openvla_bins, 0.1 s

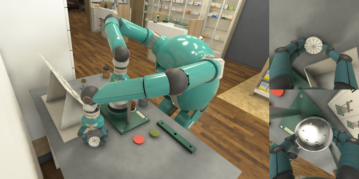R -78 47 829, -8 86 51, -99 -13 5, 96, tips 0 -57 146, 12 55 147, -12 56 147. L -178 221 717, -8 85 52, -99 -2 -12, 45, tips 0 31 146, 12 -31 146, -12 -31 146. Base. Camera 590, 8 -85 -52

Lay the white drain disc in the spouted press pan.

127 131 130 128 126 127 163 128 128 128 128 128 128 128 128 128 128 128 128 128 128 128 61 128 128 128 128 128 128 128 128 128 128 128 128
